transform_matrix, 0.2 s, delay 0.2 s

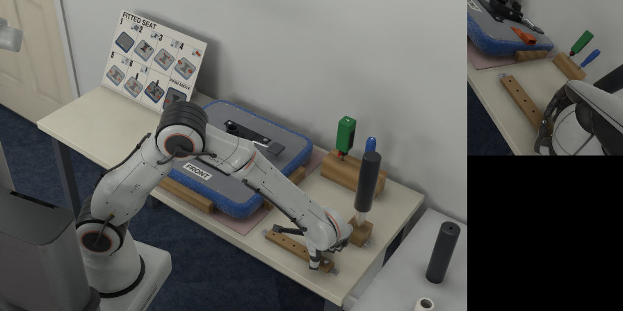R 363 -463 15, 0 0 -100, 100 9 0, 6, tips 25 47 154, 25 87 157, 9 62 105, -14 57 94, -30 55 85. Base. Camera -748 -687 1298, 71 30 -64, 40 -92 0
matrix: -0.091 0.996 -0.001 0.363 0.996 0.091 -0.001 -0.463 -0.001 -0.001 -1.000 0.015; gripper: 0.006; thumb: 0.025 0.047 0.154; index: 0.025 0.087 0.157; middle: 0.009 0.062 0.105; ring: -0.014 0.057 0.094; little: -0.030 0.055 0.085
base: 0.000 0.000 0.000

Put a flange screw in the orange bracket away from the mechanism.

matrix: -0.091 0.996 -0.001 0.363 0.996 0.091 -0.003 -0.463 -0.003 -0.001 -1.000 0.015; gripper: 0.000; thumb: 0.025 0.051 0.154; index: 0.026 0.082 0.157; middle: 0.009 0.062 0.106; ring: -0.014 0.057 0.093; little: -0.030 0.056 0.085
